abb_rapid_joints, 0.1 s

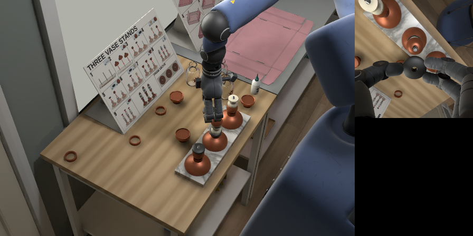R joints 111 38 -119 128 -68 5 29, 588 -168 189, -2 0 -100, -85 53 2, 34, tips 0 -30 158, 15 27 160, -15 27 160. Torso joints 770. Base. Camera -179 660 1399, 50 -45 -74, -66 -75 1
MoveAbsJ [111.3,37.9,-118.9,127.9,-67.9,4.8,28.6], vmax, fine, tool0;
g_MoveTo 34.0;
Set_thumb [0.0,-29.6,158.2];
Set_index [15.2,26.9,159.9];
Set_middle [-15.2,26.9,159.6];
Set_torso [770.3];
Set_base [0.0,0.0,0.0];

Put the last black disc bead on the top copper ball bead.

MoveAbsJ [111.5,39.2,-119.3,129.0,-68.4,4.6,28.2], vmax, fine, tool0;
g_MoveTo 19.3;
Set_thumb [0.0,-22.8,155.4];
Set_index [15.2,20.3,157.8];
Set_middle [-15.2,21.2,157.6];
